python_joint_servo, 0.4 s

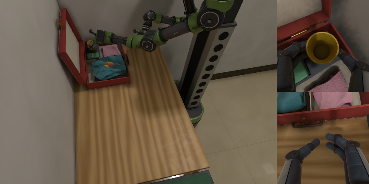R joints 5 -32 139 43 -81 77, 370 -165 92, 53 0 -85, 0 -100 -1, 12, tips 0 -15 146, 12 14 147, -12 14 147. L joints -34 44 42 50 -57 58, 684 -267 77, 54 -36 -76, -55 -84 0, 55, tips 0 35 145, 12 -37 146, -12 -36 146. Torso joints 573. Base. Camera 591 953 1050, -13 -58 -80, -98 21 1
right.servo_j([0.086, -0.565, 2.431, 0.756, -1.420, 1.338])
right.gripper.move(0.012)
right.move_thumb(0.000, -0.015, 0.146)
right.move_index(0.012, 0.014, 0.147)
right.move_middle(-0.012, 0.014, 0.147)
left.servo_j([-0.590, 0.769, 0.725, 0.866, -0.993, 1.009])
left.gripper.move(0.055)
left.move_thumb(0.000, 0.035, 0.145)
left.move_index(0.012, -0.037, 0.146)
left.move_middle(-0.012, -0.036, 0.146)
torso.move(0.573)
base.move(0.000, 0.000, 0.000)

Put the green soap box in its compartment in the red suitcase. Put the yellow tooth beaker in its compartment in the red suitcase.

right.move_middle(-0.012, 0.014, 0.146)
left.servo_j([-0.590, 0.783, 0.670, 0.887, -0.966, 0.970])
left.gripper.move(0.040)
left.move_thumb(0.000, 0.021, 0.142)
left.move_index(0.012, -0.023, 0.144)
left.move_middle(-0.012, -0.024, 0.144)
